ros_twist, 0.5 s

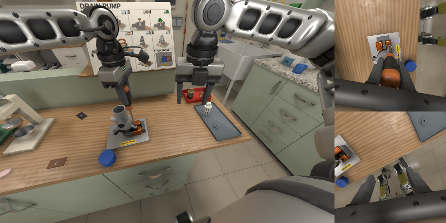R 352 -197 252, 0 0 -100, -40 -91 0, 68. L 467 -3 229, -2 -3 -100, -91 42 0, 29. Base. Head -20 44. Camera 117 -28 470, 68 -25 -69, -34 -94 0

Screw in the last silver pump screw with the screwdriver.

right_twist: {linear: {x: 0.000, y: 0.000, z: 0.000}, angular: {x: 0.00, y: 0.00, z: 0.00}}
right_gripper: {position: 0.068}
left_twist: {linear: {x: -0.003, y: 0.000, z: 0.001}, angular: {x: 0.00, y: 0.02, z: -2.24}}
left_gripper: {position: 0.000}
cmd_vel: {linear: {x: 0.000, y: 0.000}, angular: {z: 0.000}}
head: {pan: 0.00, tilt: 0.00}
